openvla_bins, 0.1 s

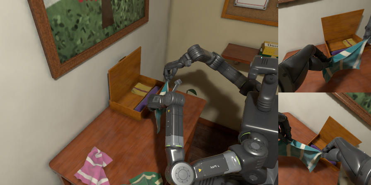R 170 -72 1189, -14 82 55, -93 -30 21, 0, tips 15 44 125, 23 53 126, 3 49 127, -13 47 122, -27 49 110. L 95 65 1103, 14 40 91, 90 32 -28, 0, tips 15 -39 125, 22 -52 126, 4 -52 126, -13 -47 121, -28 -49 109. Camera 982, 0 -78 -62

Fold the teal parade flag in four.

127 125 125 132 129 128 1 128 128 128 128 128 128 128 128 128 128 128 128 128 128 128 130 130 133 138 124 119 0 128 128 128 128 128 128 128 128 128 128 128 128 128 128 128
